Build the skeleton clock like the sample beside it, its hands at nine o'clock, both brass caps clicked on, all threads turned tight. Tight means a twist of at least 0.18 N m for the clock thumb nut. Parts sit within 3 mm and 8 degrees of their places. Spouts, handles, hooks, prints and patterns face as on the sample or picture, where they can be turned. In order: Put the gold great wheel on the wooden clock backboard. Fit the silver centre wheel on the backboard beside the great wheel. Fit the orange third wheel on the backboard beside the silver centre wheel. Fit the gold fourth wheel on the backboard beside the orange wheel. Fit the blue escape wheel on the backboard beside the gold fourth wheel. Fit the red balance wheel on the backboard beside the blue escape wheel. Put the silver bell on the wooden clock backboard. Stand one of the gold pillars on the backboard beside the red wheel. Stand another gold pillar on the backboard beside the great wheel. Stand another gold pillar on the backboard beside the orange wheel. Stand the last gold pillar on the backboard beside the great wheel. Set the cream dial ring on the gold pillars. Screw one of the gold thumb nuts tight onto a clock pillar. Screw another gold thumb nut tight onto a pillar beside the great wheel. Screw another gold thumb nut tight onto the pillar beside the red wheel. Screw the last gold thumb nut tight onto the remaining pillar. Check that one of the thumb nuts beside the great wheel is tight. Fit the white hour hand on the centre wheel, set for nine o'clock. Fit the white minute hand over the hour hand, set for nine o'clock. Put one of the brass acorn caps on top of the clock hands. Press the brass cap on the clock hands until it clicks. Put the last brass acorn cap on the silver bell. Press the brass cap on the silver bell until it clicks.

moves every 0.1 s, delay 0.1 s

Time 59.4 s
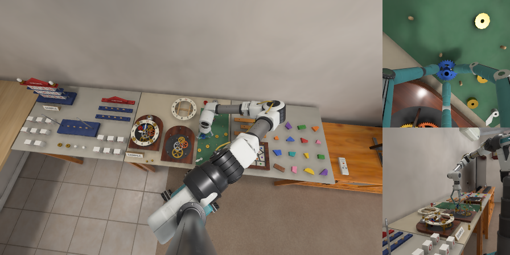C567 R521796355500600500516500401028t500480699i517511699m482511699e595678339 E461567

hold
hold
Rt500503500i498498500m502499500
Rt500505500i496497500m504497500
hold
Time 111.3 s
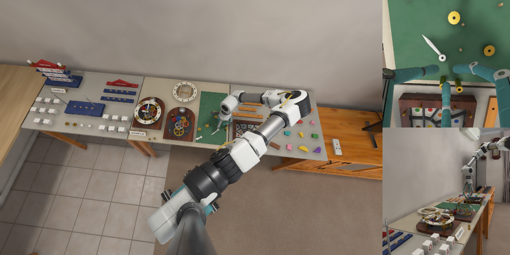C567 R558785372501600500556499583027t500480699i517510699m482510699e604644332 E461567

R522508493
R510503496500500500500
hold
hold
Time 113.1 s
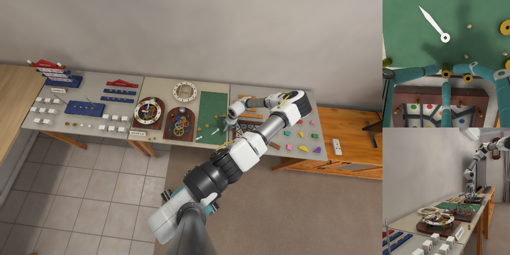C567 R566796370500600500555500583027t500480699i517510699m482510699e603650334 E461567

hold
hold
hold
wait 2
R500498499
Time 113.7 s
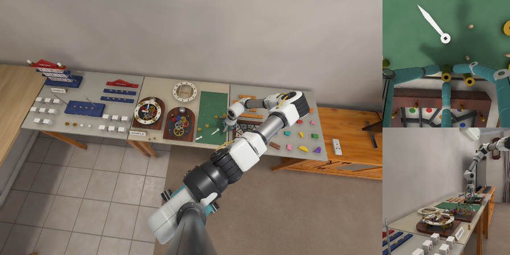C567 R566798370500600500555500583027t500480699i517510699m482510699e603652334 E461567

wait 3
Rt500503500i498499500m502499500
Rt500505500i496498500m504498500
hold
Rt500505500i496498500m504498500
Rt500505500i496498500m504498500
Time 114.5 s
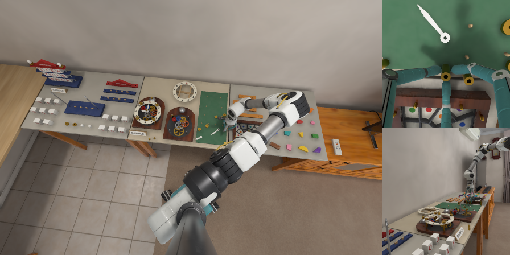C567 R566798370500600500555500583020t500484699i514508699m486509699e603651334 E461567

Rt500505500m504497500
Rt500505500i496498500m504497500
Rt500502499i498498499m502498499
Rt500505498i493495497m507496497
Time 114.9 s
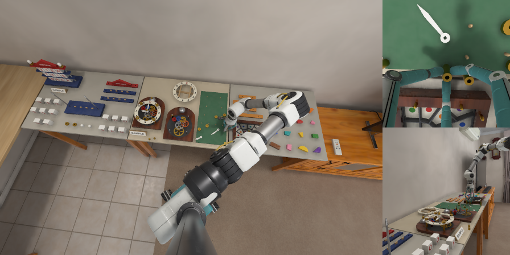C567 R566798370500600500555500583013t500489700i511507700m489507700e603651334 E461567

hold
Rt500507498i493496497m508496497
hold
Rt500506498
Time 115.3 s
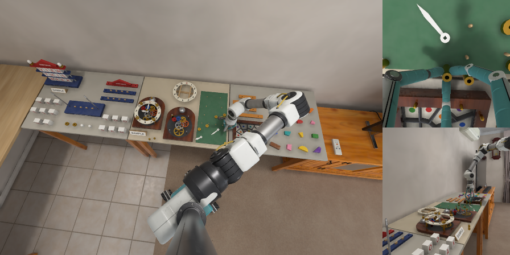C567 R566798370500600500555500583011t500489699i511506699m489506699e603651334 E461567

hold
hold
R498491498t500509497i488493496m512493496
R494483498t500512496i484491494m515490494
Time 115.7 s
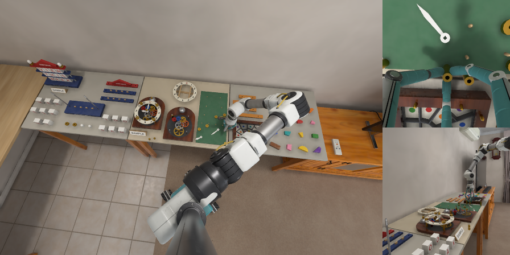C567 R566797370500600500555500583011t500490699i511506699m490507699e603651334 E461567

R479477497m516490494
R463476496
R448478496
R440481496
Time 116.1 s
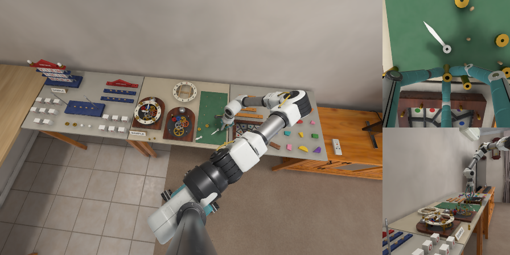C567 R557790370500600500556500583010t500490699i510506699m490506700e603649334 E461567

R436485495
R435487496
R435488495
R434488495
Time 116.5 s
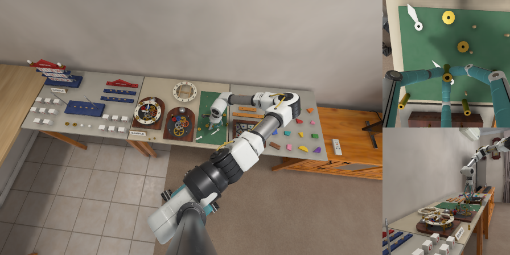C567 R535785369500600500555500583010t500490699i510506699m490506700e600658337 E461567

R434488495
R435488495
R435488495e465538520
R435488495
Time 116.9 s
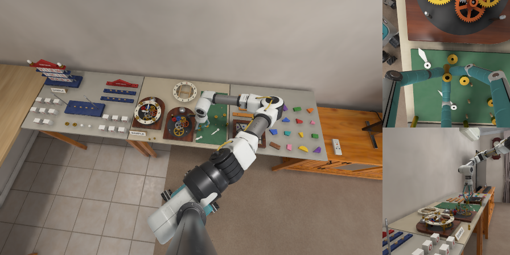C567 R509781367500600500556500583010t500490699i510506699m490506700e589677345 E461567

R435488496
R435489495i484492494m516492493
R435489495
R435489495
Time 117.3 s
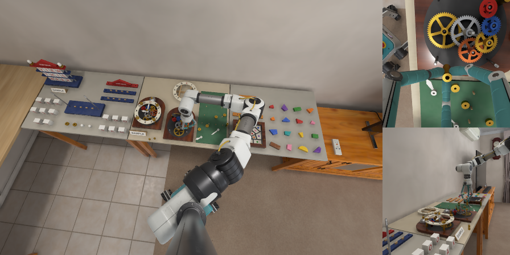C567 R488778366500600500555500583010t500490699i510506699m490506699e576687351 E461567

R435490495
R438493495
R449497495
R462501496
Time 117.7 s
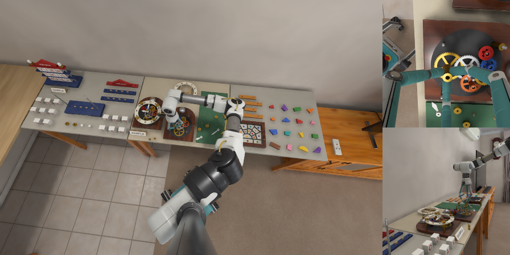C567 R464775365501600500555500583010t500490699i511506699m490507699e552698357 E461567

R477502498
R488502498
hold
hold
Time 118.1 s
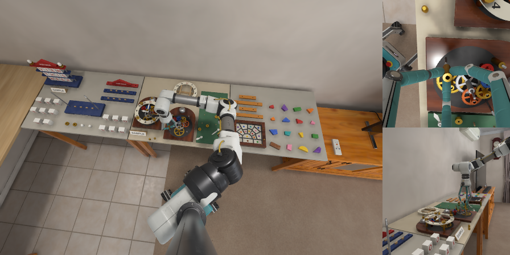C567 R458776365500600500556500583010t500490699i511506699m490507699e546700357 E461567

hold
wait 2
R499501497501500500500
R498504496502500499500
R498507496
